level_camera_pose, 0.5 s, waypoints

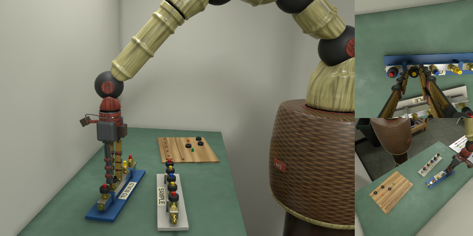R -189 398 851, 1 100 0, 15 -1 99, 27. Base. Camera 1333, 1 24 97, 100 -3 0
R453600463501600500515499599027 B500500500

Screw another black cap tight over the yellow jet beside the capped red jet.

R453600463501600500582499557022
